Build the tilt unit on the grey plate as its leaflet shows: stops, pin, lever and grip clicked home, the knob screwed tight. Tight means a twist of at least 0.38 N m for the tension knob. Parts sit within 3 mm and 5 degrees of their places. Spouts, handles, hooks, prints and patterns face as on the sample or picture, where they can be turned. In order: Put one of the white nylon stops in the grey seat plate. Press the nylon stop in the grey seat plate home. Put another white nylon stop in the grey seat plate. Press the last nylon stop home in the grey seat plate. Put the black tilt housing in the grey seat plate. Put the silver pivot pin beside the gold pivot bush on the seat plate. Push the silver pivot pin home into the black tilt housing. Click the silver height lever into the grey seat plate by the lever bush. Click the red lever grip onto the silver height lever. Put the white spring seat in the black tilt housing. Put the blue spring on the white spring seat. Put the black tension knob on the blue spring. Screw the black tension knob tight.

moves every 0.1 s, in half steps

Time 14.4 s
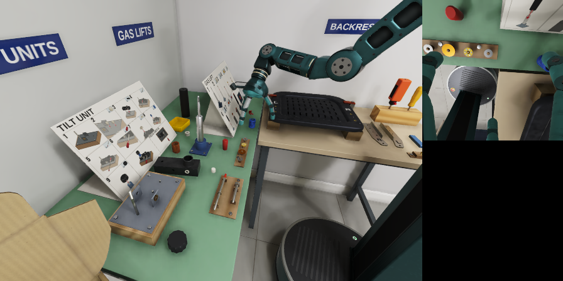C535 R541597443499600500567500575148t500416653i573542653m427542653e600538409

hold
R510500495503500503500t500506500i495497500m505497500
R525498486507500509500t500512500i490494500m510494500
R548502469510498514500t500511500i490494500m510494500
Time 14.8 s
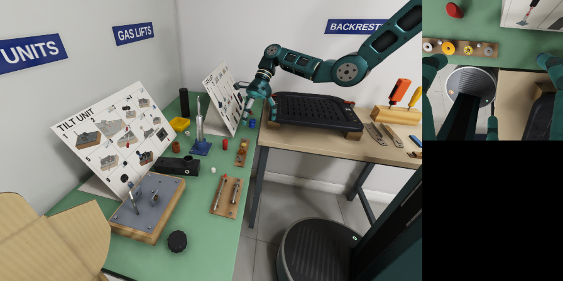C535 R544597441495600504566501575134t500425653i565538653m435538653e603541406

R573508455512498519500t500509500i491495500m509495500
R587514445514498520500t500506500i491495500m509495500
R595516440513500518500t500505500i491495500m509495500
R590516442510500512500t500505500i491495500m509495500
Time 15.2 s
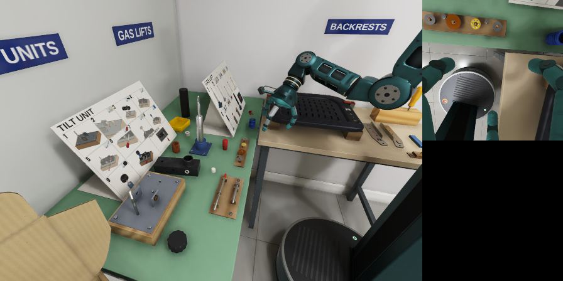C535 R560599431482598512565503576115t500432653i556532653m444532653e624551387

R583514446507498509500t500507500i491495500m509495500
R568512455504498506500t500508500i490495500m509495500
R553508467503500503500t500508500i490494500m510494500
R531504480t500508500i490494500m510494500
